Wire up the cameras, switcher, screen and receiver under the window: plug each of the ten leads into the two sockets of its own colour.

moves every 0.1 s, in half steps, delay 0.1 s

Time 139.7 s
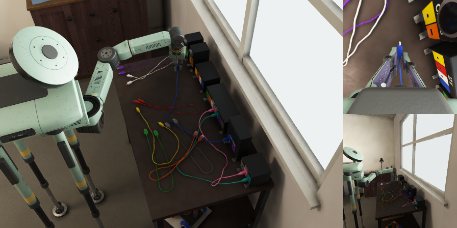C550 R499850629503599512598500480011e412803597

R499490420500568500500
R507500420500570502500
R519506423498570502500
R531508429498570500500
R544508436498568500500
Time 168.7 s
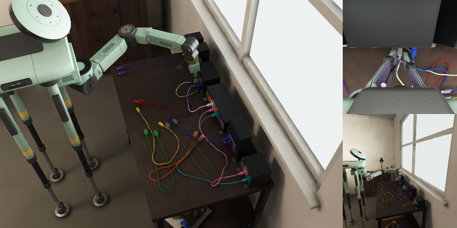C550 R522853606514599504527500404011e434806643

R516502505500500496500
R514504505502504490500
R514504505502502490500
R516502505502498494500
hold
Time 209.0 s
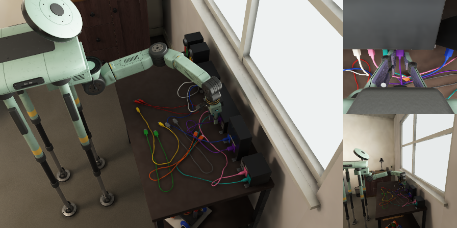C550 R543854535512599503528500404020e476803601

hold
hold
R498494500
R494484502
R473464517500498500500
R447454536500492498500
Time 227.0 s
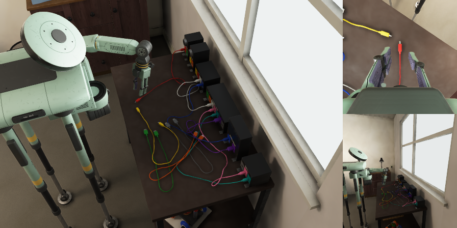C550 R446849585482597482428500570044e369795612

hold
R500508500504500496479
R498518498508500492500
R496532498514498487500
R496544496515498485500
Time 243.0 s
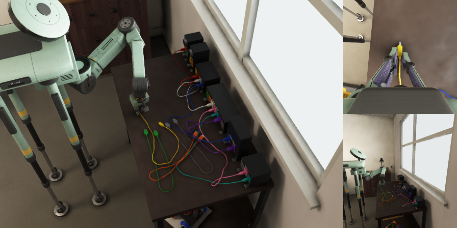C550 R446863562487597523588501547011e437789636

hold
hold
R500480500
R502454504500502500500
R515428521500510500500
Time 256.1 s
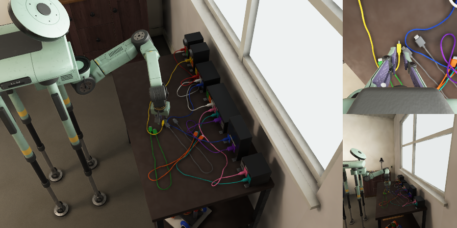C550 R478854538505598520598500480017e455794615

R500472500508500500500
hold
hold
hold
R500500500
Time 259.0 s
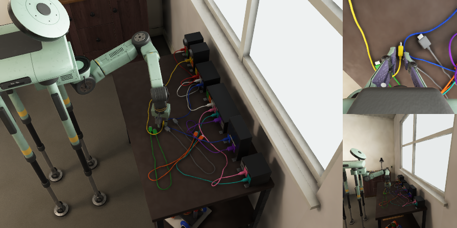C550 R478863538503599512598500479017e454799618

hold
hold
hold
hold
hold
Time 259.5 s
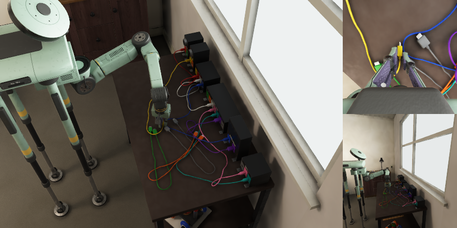C550 R478863538503599513598500478011e454799618

hold
R498486498
R500462500498502500500
R507430516498506500500
R511412536500514500500
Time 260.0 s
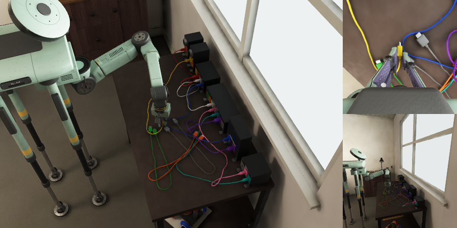C550 R478860538503599512597500477011e454797618

R523428569500526500500
R532458595500538502500
R536484611498546502500
R538498613498546502500e437504573
R538502615500546500500e435504567
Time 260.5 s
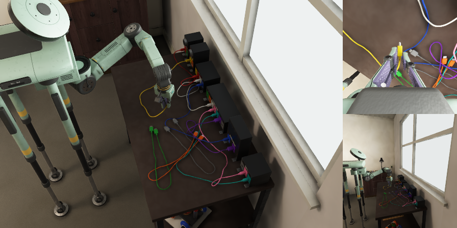C550 R484845557505599509588500452011e443795633

R538502613500546500500e442518558
R541504617500548500500
R540502613500546502500
R540502613500546502500
R542504614500546502500
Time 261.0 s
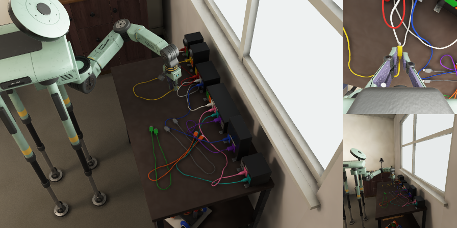C550 R494845588507600505560500420011e427800648

R546508612500544500500
R550512606502538500500
R556522590502524500500
R559530566
R547530536
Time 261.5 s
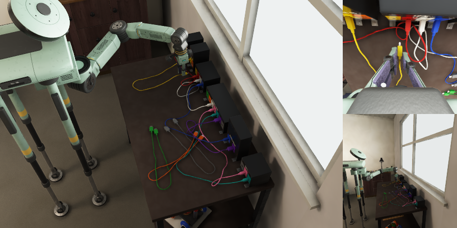C550 R507848617507600501529499404011e423806652

R533524515
R516512501502502498500
R506504498
hold
hold
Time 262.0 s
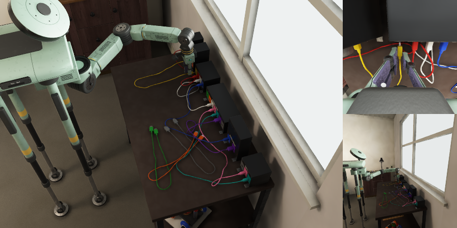C550 R514853622507600502528500404011e426808650

hold
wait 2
R502498500
R506498502
R510498502
R512498502
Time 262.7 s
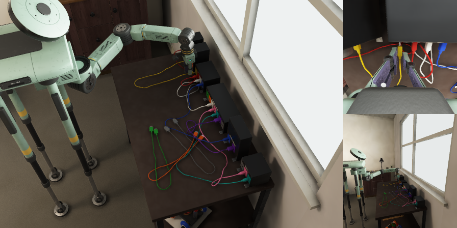C550 R515853622507600502528500404011e427808650

R512498504
R512500504500500498500
R512502504
R516502505502500496500
R500502500500500498500
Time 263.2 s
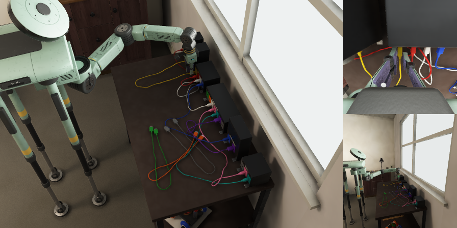C550 R517852622506600502528500404011e429808648

hold
R496502498500500500500
hold
hold
hold
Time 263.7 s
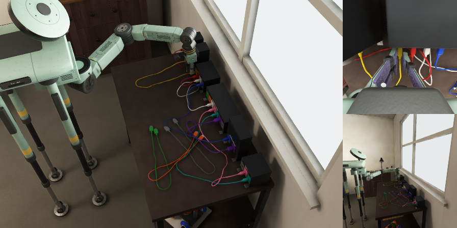C550 R517852622508600502528500404011e428808649

R494502498500500500500
R492504498
R492504498
hold
hold
hold
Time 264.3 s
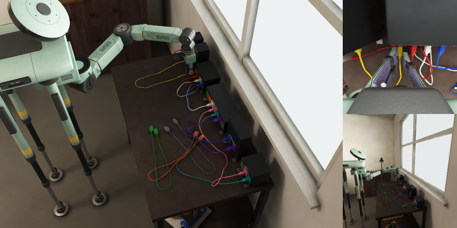C550 R516853622508600502528500404011e427808649

R500500500500498500500
R502502500
R508502502
R514502503
R518502505500500498500
R522504507502500494500
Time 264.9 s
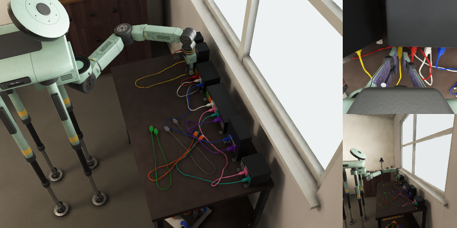C550 R516853622506600502529500404011e428808649

R528506509504502488500
R534506509503502482500
R536506509501498486500
R536508509502496492500
R536510509504500490500
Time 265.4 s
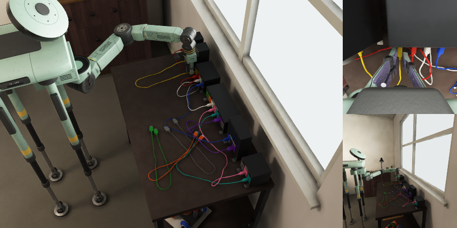C550 R517852622506600502528500404012e429808648

R534512511503504482500
R532514509503502482500
R530518509502498488500
hold
R528520507502498490500
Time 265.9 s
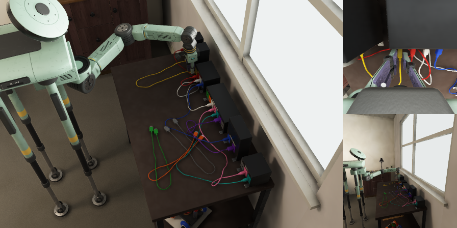C550 R518851623507600503528500404012e430807648

hold
hold
R510510504500500494500
R494502498500500498500
R490500496500500500500
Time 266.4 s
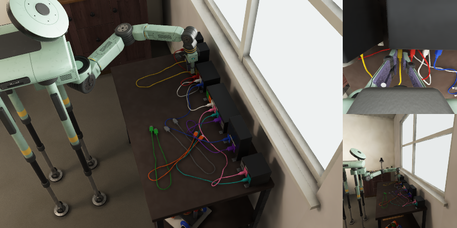C550 R518851622507600502528500404011e430807648

hold
hold
hold
hold
hold
hold
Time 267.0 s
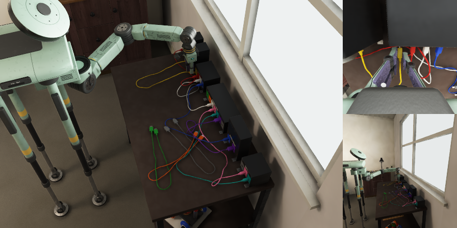C550 R517851622507600502528500404011e428807649

R498500500
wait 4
R502500500
R504500500
R506500502
hold
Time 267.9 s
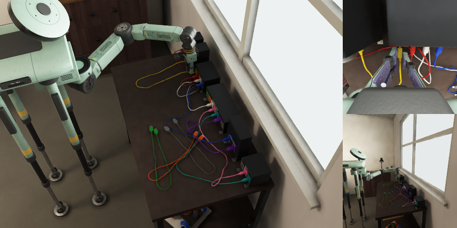C550 R517851622507600502528500404011e428807649

R504500502
R504500500
R504500500
R504500500
R504500502
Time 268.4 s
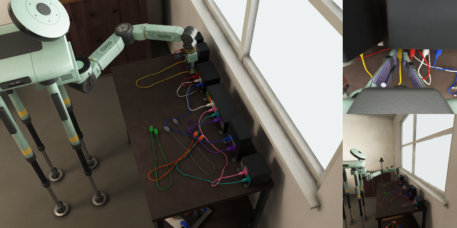C550 R518851622507600502528500404011e429807648

R506500502
hold
hold
R504502502
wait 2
R504502504
hold
R504500502
R506500500
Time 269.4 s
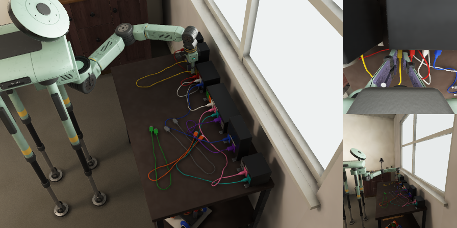C550 R518851622506600502528500404011e430807647

hold
R504502502
hold
hold
R506502502
hold
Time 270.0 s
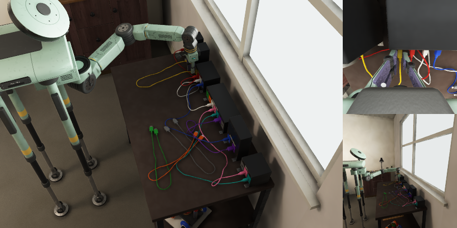C550 R518851622506600502528500404011e430807647

R508502502
hold
R506506500
R506508502
hold
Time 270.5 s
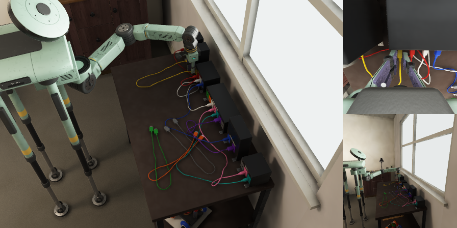C550 R519851622506600502529501404011e430807647

R504508504
R504510504
R504510506
hold
R504510508
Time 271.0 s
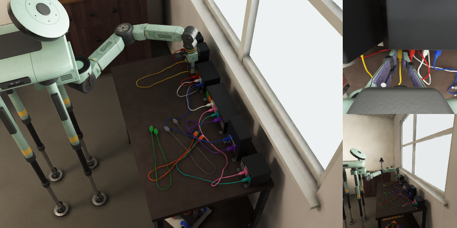C550 R518851622507600502528500404011e430807648

R504508508
hold
R502506508
hold
R504504506
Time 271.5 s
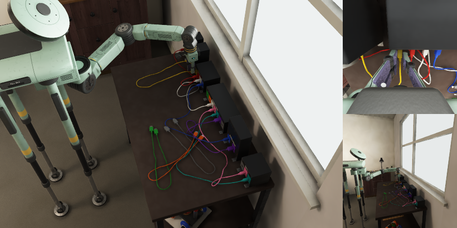C550 R518851623507600502528500404011e430807648

hold
R504504504
R504502502
hold
R506504500
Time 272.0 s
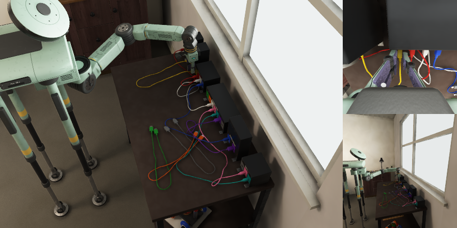C550 R518851623506600502528500404011e430807648

R506504498
hold
R506506496
R506508496
R508510496
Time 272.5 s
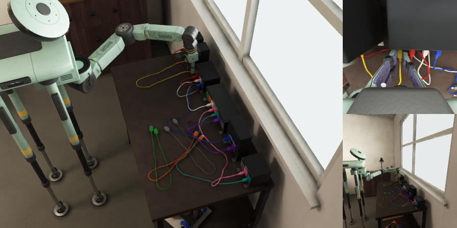C550 R518851622506600503529501404011e430806647

hold
R506512496
R506512496500502500500
R506508498504502500500
R506506500506502502500
R504502504506502502500
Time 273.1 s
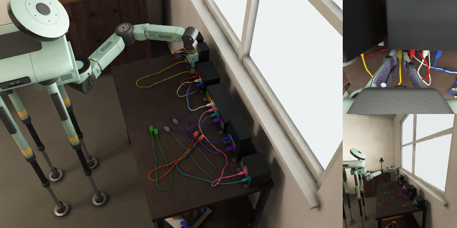C550 R519851622506600505529503404011e431806647

R504500504506502500500
R504498506
R504504502
hold
R504504502
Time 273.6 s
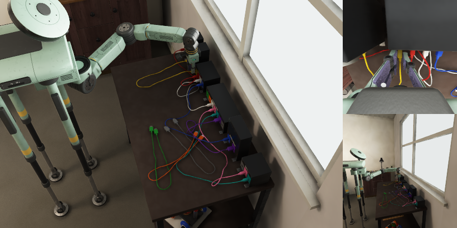C550 R519850622505599509528507404011e432805646

hold
R506502502
R508502504
R508502504500498498500
R508502504500498498500
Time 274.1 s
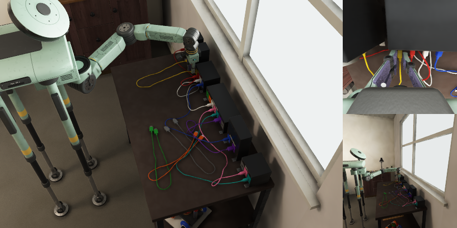C550 R519850622504600509528507404011e432804645

R508502504500500500500
R508502504500500500500
R508502504498500500500
R508502502498500500500
R508502502500500502500
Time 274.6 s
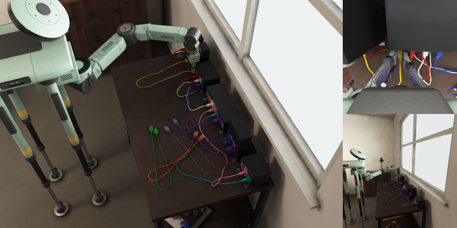C550 R519850622502600507528506404011e433804644

R506502502500500502500
hold
R506502504498498502500
R508502504
hold
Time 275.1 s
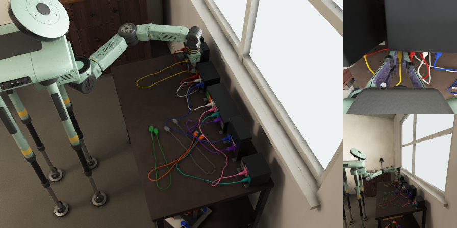C550 R519850622498600506528506404011e435804643

R506504502
hold
R504504502
hold
R504502502500500500500
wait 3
R504504504
hold
R504502504
hold
hold
R504500502
hold
R504502500
hold
R506504498
hold
R504506500
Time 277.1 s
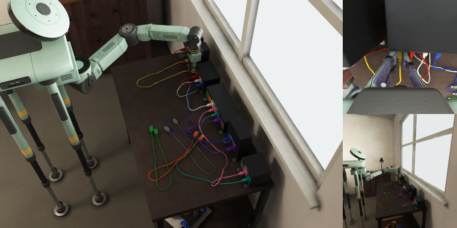C550 R519850622497600506529506404011e435804643

R504508500
R504510500
hold
R504512502
R502512504
R502512504498500498500
R504510504
R506506504
R506504504
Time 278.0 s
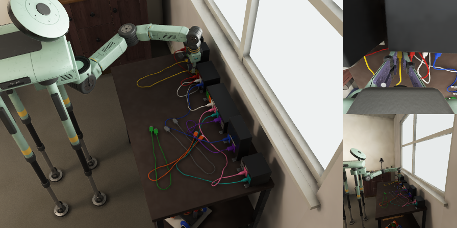C550 R519850622498600505529505404011e435805643

R502502500500500500500
hold
hold
hold
hold
R492502498500502500500
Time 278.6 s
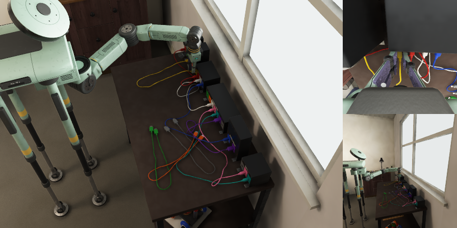C550 R519850622498600505529505404011e435804643

R478502495500504498500
R442502488502502488500
R405502482501500478500
R381516483501498472500
R379538487501498470500
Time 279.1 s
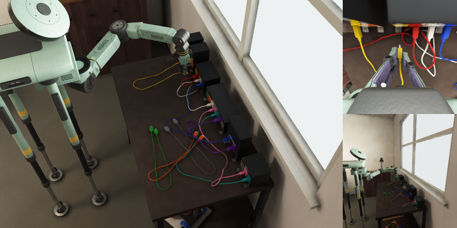C550 R505851619510599507528504404011e422805652

R410550489499500476500
R456548494499500486500e443546522
R490538498500500496500e484530507
R498526500
hold
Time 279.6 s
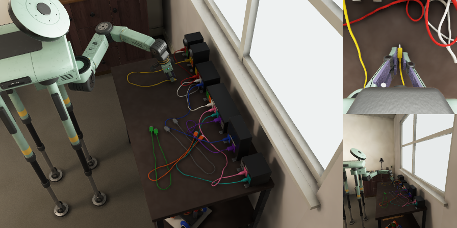C550 R489862617525597507528500404011e400814662

R500502500
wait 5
R502502500
hold
hold
R500502500500500500510
R500502500500500500506
hold
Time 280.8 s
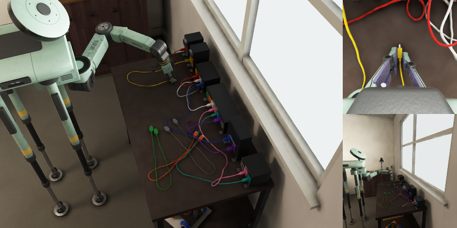C550 R489863617525597508528500404015e400815662

hold
R500498500
R500488500
R500476500
R500458500
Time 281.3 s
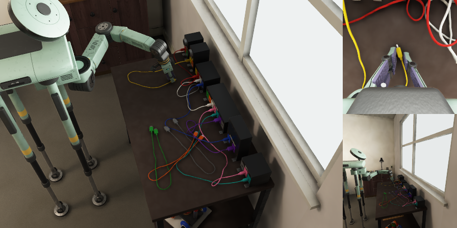C550 R489861617525597507528500404018e400814662

R500444502500500500526
R500450500
R500466500
R500484500
R500494500
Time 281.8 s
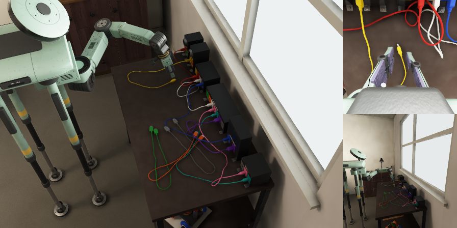C550 R489850618525597507528500404035e400808662

hold
hold
hold
R500508498500490500480
R498516496500476500500
R496532494500462500500
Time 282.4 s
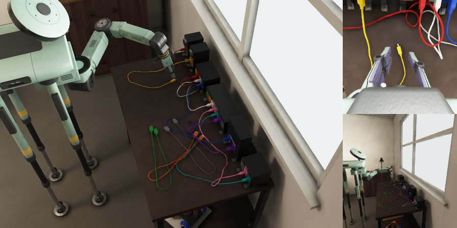C550 R489851617524597509534500406042e400808662

R496544494500454500500
R498548496500468500500
R498542498500488500500
R498528500
R500518500500500500476e500518502
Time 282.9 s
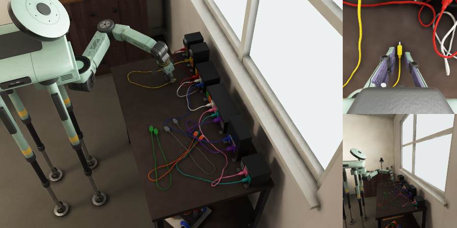C550 R489861616521597515556500417024e403810661

R502508500e500514502
Re502506500
R500500500
hold
hold
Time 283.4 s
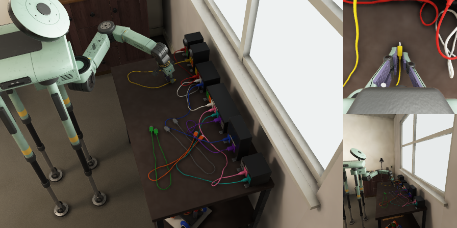C550 R489863616521597515556500417012e403812661

hold
hold
hold
hold
R500482500
